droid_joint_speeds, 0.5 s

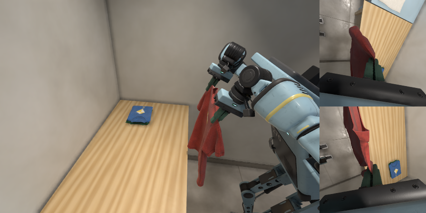R joints 141 30 -73 98 -84 103 -20, 488 -112 1262, 42 8 -91, 91 0 42, 3. L joints 156 38 -94 100 -73 90 153, 494 157 1259, 42 -9 -90, 91 1 42, 3. Torso joints 431. Base. Camera 634 699 1650, 12 -84 -54, -99 -14 1

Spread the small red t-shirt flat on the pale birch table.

[-0.09, 0.10, -0.20, 0.18, -0.02, -0.20, 0.06, 0.95, -0.15, 0.04, -0.08, 0.17, -0.10, -0.13, 0.11, 1.00, 0.001, 0.000, 0.000, 0.000]
